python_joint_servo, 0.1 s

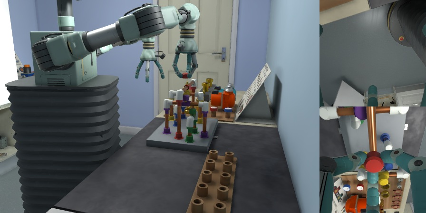R joints 107 9 -91 76 -113 118 76, 522 3 274, -1 -1 -100, -68 73 0, 22, tips 0 -18 146, 18 10 146, -15 9 146. L joints 112 68 -98 135 -113 114 -61, 334 303 216, 0 0 -100, 0 -100 0, 142, tips 0 82 147, 71 -41 147, -71 -41 147. Torso joints 327. Base. Camera 491 -1178 441, -7 97 -25, 100 7 0
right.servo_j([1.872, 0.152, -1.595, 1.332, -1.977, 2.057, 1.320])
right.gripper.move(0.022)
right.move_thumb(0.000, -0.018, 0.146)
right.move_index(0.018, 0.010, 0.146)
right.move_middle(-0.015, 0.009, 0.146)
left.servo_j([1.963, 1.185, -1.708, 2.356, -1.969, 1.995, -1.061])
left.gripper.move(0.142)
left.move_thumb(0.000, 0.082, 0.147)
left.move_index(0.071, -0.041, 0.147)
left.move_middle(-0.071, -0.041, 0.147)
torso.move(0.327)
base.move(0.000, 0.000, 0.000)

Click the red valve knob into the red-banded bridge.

right.servo_j([1.860, 0.051, -1.603, 1.210, -1.981, 2.039, 1.306])
right.gripper.move(0.007)
right.move_thumb(0.000, -0.002, 0.137)
right.move_index(-0.004, -0.004, 0.132)
right.move_middle(0.005, -0.002, 0.134)
left.servo_j([1.963, 1.183, -1.707, 2.357, -1.968, 1.995, -1.058])
